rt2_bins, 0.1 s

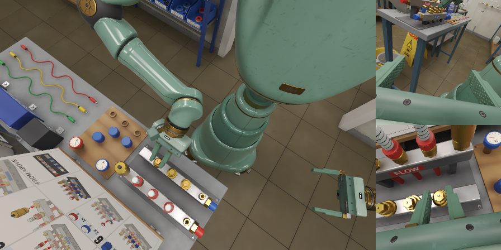R 383 -298 90, 62 -24 -75, -36 -93 0, 25. L 327 215 54, 7 -97 -21, -99 -8 6, 110. Base. Camera 485 -210 673, -38 -5 -92, -26 96 6

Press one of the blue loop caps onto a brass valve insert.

0 128 128 128 128 128 128 196 128 128 128 128 128 128 0 128 128 128
